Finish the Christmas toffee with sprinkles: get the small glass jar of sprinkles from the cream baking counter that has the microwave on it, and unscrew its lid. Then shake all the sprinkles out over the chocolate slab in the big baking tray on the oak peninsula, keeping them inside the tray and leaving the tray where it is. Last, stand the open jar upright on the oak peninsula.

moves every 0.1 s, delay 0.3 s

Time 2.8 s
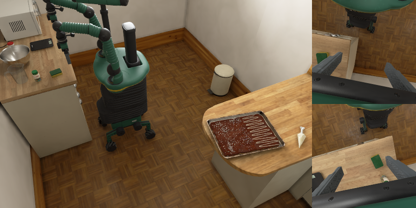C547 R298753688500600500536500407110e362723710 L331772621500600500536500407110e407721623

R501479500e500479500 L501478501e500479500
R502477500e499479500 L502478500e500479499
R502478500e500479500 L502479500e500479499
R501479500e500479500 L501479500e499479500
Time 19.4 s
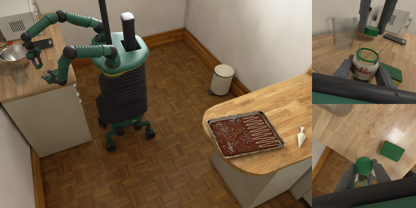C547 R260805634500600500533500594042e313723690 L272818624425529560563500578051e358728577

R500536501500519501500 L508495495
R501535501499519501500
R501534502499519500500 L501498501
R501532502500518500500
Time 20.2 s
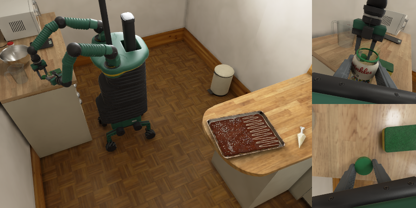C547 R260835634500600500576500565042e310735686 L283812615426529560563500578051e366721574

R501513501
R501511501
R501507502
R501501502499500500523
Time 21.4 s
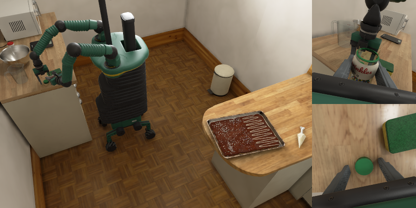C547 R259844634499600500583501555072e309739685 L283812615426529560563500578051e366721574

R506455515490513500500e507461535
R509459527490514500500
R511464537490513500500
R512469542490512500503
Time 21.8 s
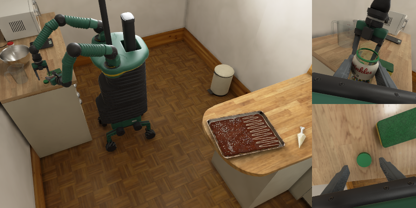C547 R260832634498600491589506545077e310728691 L283812615426529561563500577051e366721574

R513472544491512499500
R513474545491512499500
R513474545491512499500
R514473545491511499500
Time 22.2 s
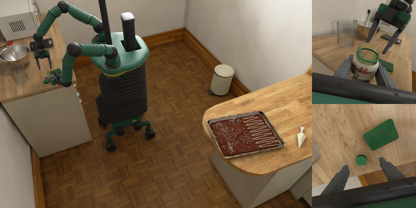C547 R264817648494597477596512525078e317710710 L283812615426529561563500577051e366721574

R513473545491511500500
R513474544491511500500
R512475542492511499500
R511476539492510499500
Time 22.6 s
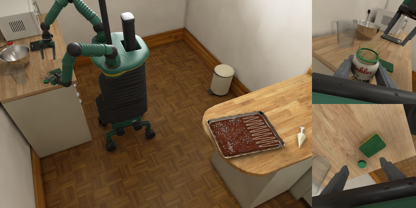C547 R269806667489594466599514506080e331699727 L283812615426529561563500577051e366721574

R509481530494507500500
R506487520496505500500
R503493509
hold
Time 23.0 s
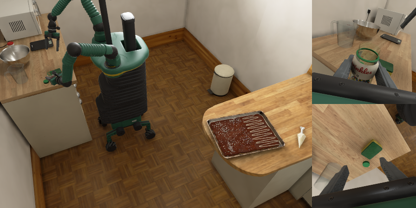C547 R274796684482589458598514488080e346692739 L283812615426529561563500577051e366721574

hold
hold
hold
hold
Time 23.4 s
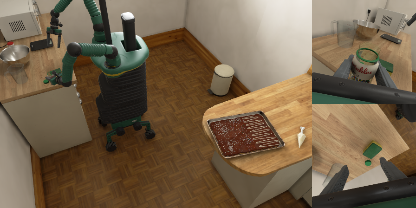C547 R275793690480588456598513483080e351691741 L283812615426529560563500578051e366721574

B499501503
B497506510
B493514520
B489522531
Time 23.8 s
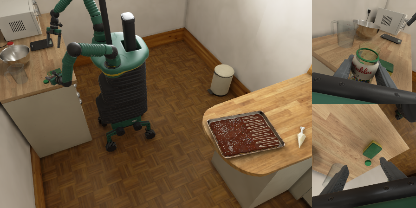C547 R275793690481588456598513483080e351691741 L283812615426529560563500578051e366721574

B485528542
B482534551
B479539559
B476543565
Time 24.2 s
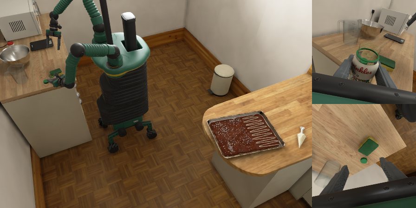C547 R279793675485587454599513491080e353691728 L293812602422530554557500582051e384721564

B474546571
B473548575
B472550576
B471550577
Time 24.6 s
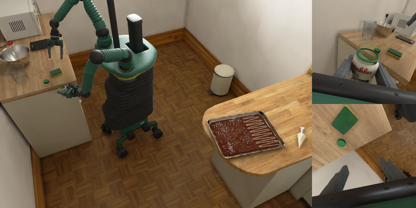C547 R295793642492588453599513507080e358691710 L321812571414529541543500590051e412721551

B472549576
B473548573
B475545568
B477541563
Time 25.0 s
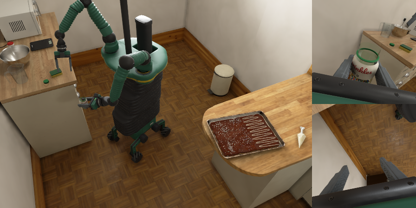C547 R331793596505588452594513533080e375691675 L374812535406529517518500598051e473721539

B480536556
B483531547
R496500504499500499500 B487525537
B491518527
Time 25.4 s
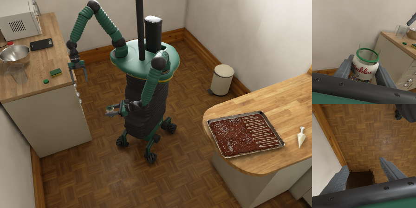C547 R367793568514588454585513551080e392691656 L422812517404529498497500600051e515721541

B495511517
B498505508
B499505507
R498499501 B499512515
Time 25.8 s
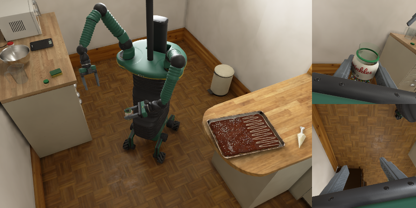C547 R387793558519587455579513560080e401691648 L447812512405529488487500599051e533721545

B498522527
B497530538
B496537548
B496544556
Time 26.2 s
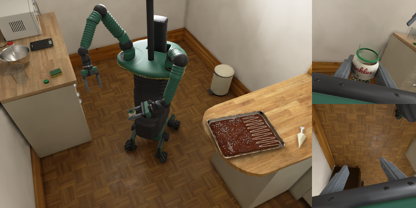C547 R391793553522587456577512563080e406691642 L453812511406530484483500599051e544721546

B495549563
B493552569
B492554574
B492556576
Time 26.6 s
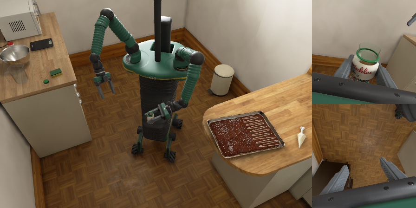C547 R421793537527587459568513573080e421691629 L488812503409529471470500595051e569721550

B492557576
B492557575
B493555573
B494552569
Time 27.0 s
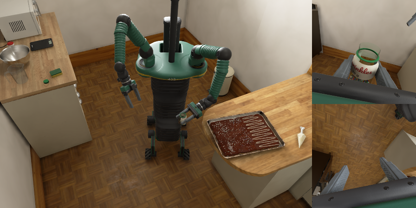C547 R478793518536587468547513587080e458691605 L551812501419529449447500585051e622721570

B494547563
B495542555
B496535547
B497528537
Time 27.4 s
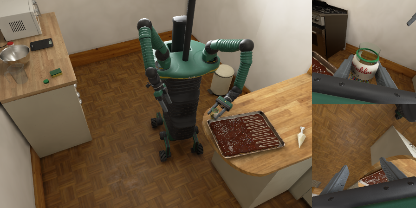C547 R531793513542588476527513595080e490691594 L606812513432529433430500571051e658721595

B498520527
B499512516
hold
hold
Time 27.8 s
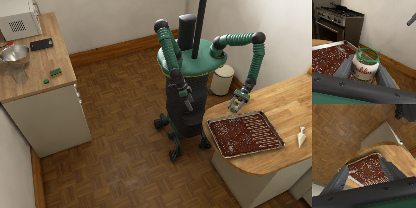C547 R560792516545588481515513598080e506691591 L635812526441529425421500562051e673721609

hold
hold
hold
hold
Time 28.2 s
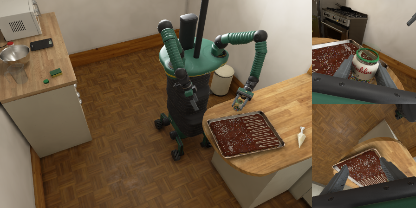C547 R566793517545587483512513598080e510691590 L640812528443529423420500560051e676721613

hold
hold
hold
hold
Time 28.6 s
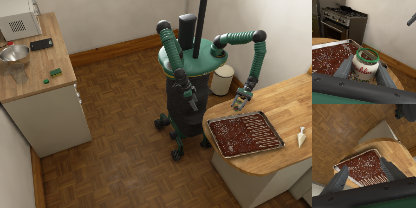C547 R565793517546587483512513598080e510691590 L639812528443529423420500560051e677721613

L498499495499500497500
L497500487497500494500
L494501478495500490500
L493502471493500487500
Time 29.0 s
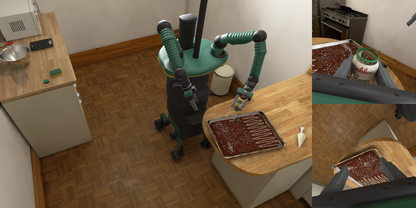C547 R566793517546587483512513598080e510691591 L640812528443529423420500560051e677721613

L491503466492500484500
L491503464492500483500
L491503463492500483500
L491504463492500483500
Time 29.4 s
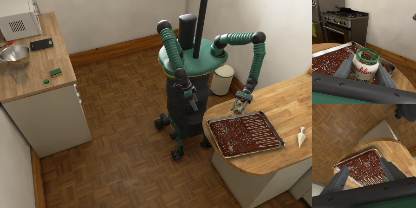C547 R565793517546587483512513598080e510691591 L637813519447531421421515560051e674722609

L492506464492500483500
L492508464492500483500
L492509464491500483500
L492509464491500484500
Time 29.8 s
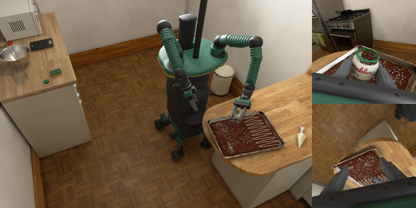C547 R565793517546587483512513598080e510691591 L633816503454534418428540557051e667726601

L493509465492500484500
L493509468493500485500
L495506476494500488500
L497503485495500489500
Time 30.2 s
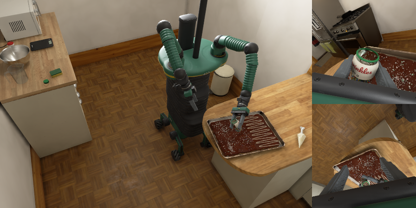C547 R565793517546587483512513598080e510691591 L629821485462534414443565551051e657736590

L499501494491507477500
L500499500485514461500
L501497502482517453500
L501498502482517452500
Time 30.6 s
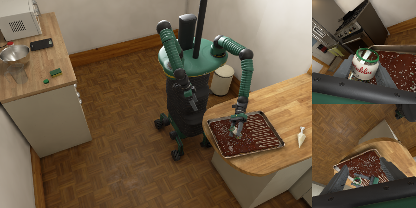C547 R565793516546587483512513598080e510691591 L627823475467533412455577546051e652741587

L501498501483517453500
L500497501484516456500
L501495505487511469500
L504493510492506483500
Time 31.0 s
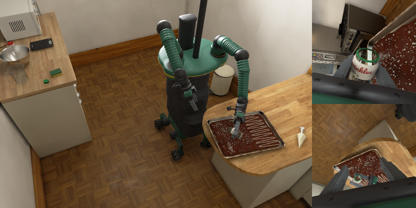C547 R565793517546587483512513598080e510691591 L627824475467533412520594527051e643740584

L513490514495503490500
L520488517496503492500
L519492523496503492500
L515498527496503492500
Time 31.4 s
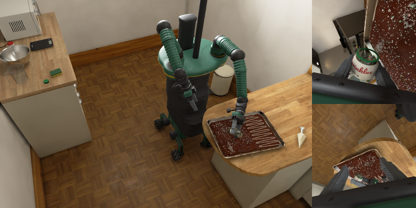C547 R565793516546587483512513598080e510691591 L628823477467532411564577504051e637738583

L519495517495503493500
L524490505495503493500
L524494502496503492500
L522500504496503492500
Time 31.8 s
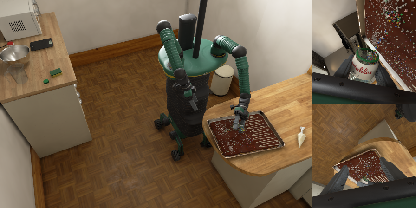C547 R565793517546587483512513598080e510691591 L635820485467531411573568497051e639733585

L524495495496503492500
L528489485496502492500
L528493487496502492500
L525500493495502492500
